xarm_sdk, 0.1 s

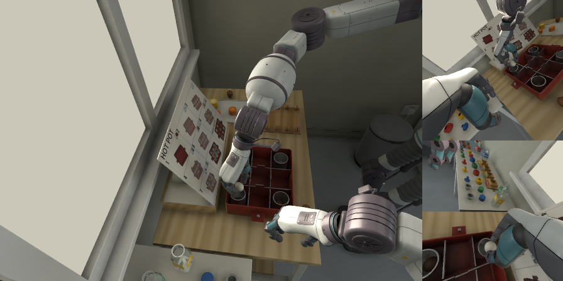R 718 321 128, -10 -12 -99, 61 77 -15, 13, tips 21 33 153, 23 79 155, 9 54 87. L 549 515 213, 0 0 -100, -97 25 0, 44, tips 21 -26 153, 30 -90 155, 6 -90 154. Base. Camera 654 819 928, 18 -64 -74, -98 -18 -9
right.set_servo_cartesian([717.5, 320.6, 127.7, -171.2, -0.2, 141.5])
right.set_gripper_position(91)
right.move_thumb(21.3, 33.2, 153.1)
right.move_index(23.2, 78.5, 155.3)
right.move_middle(8.9, 54.1, 86.7)
left.set_servo_cartesian([549.0, 514.7, 213.3, 179.9, 0.0, -104.5])
left.set_gripper_position(312)
left.move_thumb(21.0, -26.2, 153.2)
left.move_index(30.3, -90.3, 154.5)
left.move_middle(5.7, -90.0, 154.3)
base.move(0.0, 0.0, 0.0)

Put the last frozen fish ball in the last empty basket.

right.set_servo_cartesian([717.5, 325.8, 127.7, -171.7, -0.1, 141.5])
right.set_gripper_position(0)
right.move_thumb(21.5, 36.8, 152.4)
right.move_index(23.2, 75.3, 154.5)
right.move_middle(8.6, 54.1, 87.0)
left.set_servo_cartesian([548.9, 513.6, 213.6, 180.0, 0.0, -104.5])
left.set_gripper_position(311)
left.move_thumb(21.2, -26.1, 153.2)
left.move_index(30.3, -90.4, 154.5)
left.move_middle(5.7, -90.1, 154.2)
base.move(-0.1, -0.1, 0.0)
